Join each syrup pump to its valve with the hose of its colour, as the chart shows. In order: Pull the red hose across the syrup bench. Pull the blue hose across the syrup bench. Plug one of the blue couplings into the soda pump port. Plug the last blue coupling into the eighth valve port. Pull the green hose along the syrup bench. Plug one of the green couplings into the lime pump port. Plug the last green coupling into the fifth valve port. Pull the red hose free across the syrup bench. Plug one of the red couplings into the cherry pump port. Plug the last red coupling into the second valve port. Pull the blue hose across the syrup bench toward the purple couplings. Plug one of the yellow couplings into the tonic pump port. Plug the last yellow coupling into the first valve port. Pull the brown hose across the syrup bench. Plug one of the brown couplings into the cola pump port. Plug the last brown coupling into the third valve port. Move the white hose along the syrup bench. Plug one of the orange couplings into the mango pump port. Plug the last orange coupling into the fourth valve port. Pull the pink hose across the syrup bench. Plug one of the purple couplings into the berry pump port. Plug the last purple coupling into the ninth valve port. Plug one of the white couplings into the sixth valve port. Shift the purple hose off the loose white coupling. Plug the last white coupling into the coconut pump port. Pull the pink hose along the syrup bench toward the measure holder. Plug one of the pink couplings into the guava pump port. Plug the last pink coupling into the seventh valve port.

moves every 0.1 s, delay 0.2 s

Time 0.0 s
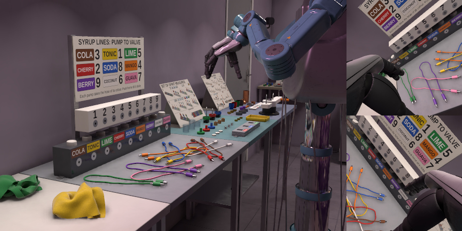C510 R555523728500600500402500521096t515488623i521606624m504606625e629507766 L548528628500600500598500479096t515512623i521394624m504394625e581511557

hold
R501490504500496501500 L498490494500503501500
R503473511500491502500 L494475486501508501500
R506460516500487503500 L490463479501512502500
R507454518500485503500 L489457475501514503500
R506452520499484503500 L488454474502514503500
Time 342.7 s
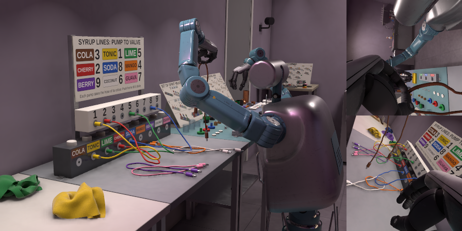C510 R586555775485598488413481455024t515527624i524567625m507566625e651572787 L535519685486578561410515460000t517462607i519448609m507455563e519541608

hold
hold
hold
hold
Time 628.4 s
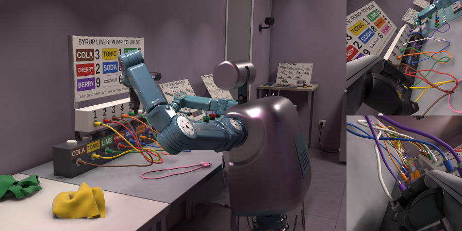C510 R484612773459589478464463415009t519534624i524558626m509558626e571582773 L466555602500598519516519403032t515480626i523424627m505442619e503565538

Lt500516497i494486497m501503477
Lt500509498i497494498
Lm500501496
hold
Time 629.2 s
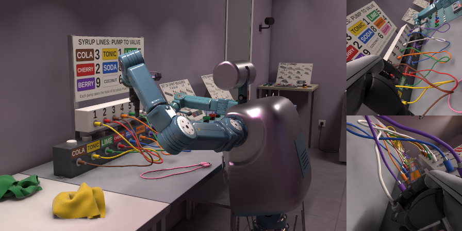C510 R484612774459589479464463415010t519534624i524559626m508559626e571582773 L466557603500598519515519403065t516507624i516398625m506456575e503566537

R501500499t499498500i499501500m500501500 L503543515497512502500t499489492i499514492
R505493497t500498500i500501500m500501500 L503545515496514502500t500487483i500513485
R509483496t500496500i500503500m500503500 L503544515496515503500i501511486
R517477496500502499500t498493500i500507499m499507499 L504542514497516503500t501490490i501510491
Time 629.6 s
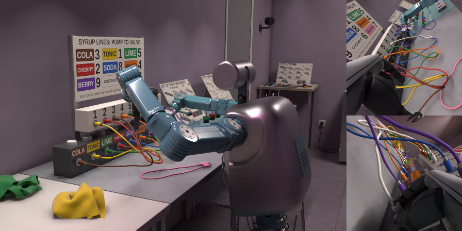C510 R485611773459589479464463415015t519531624i524561626m509561626e573581774 L467574608500599514498514401037t516489616i515418617m506456575e504570536

R527478497500504497500t497495500i500505499m498506499 L504541513497516503500t501490496i501510497
R535482502500507495500t497499500m498503499 L504541514497516504500t501490499i501510500
R540484507500510494500e547489509 L503541515497516504500t501490500i501505500
R540480506500512493500 L503540514497515504500i501505500
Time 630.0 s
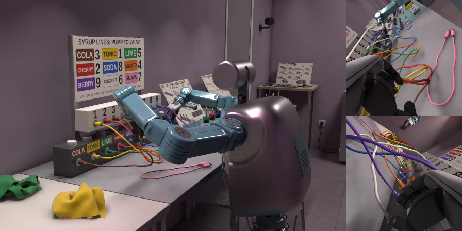C510 R496602773461590482457465417026t516526624i524567626m507567625e586578778 L469592614498600509474509404018t517477606i517431608m506456574e502572537

R538474502499512492500 L503538513497515504500i501504500
R535467497499511492500 L503534510498513503500t499506499i500504499m500500499
R533462493499511492500 L502528507499510503500t500506500i500501500m501500500
R533459490498511493500 L501518503499506502500t501499500i500501500m501500500e497499501
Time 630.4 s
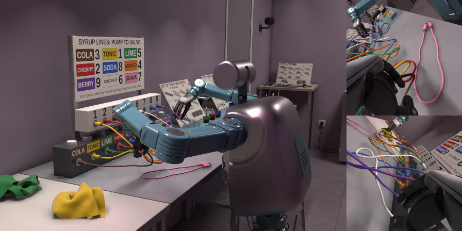C510 R512592774468594488440470426025t515527624i524567626m507567625e604573780 L470609620495600506454503411010t517471607i518436608m506456574e498574540

R532459489497512493500 L500507501t501497500m500500501
R532460489497511493500 Lt500495500m499500500
R533460490497511493500 Lt499498499i500503499
R536462493497511493500 Lt499500500i499500500
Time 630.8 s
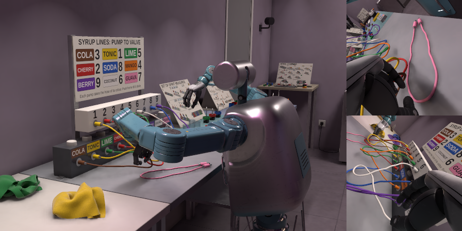C510 R527574770476597490425475439025t515527624i524567626m507567625e614569779 L470613621493600506449501414010t518471607i518437608m506457574e497573541

R539465496497510494500 Lt500500499i500499500
R538470498497509495500e514493495 Lt501499500
R534475500497507496500
R523484501498504497500 Lt500499500
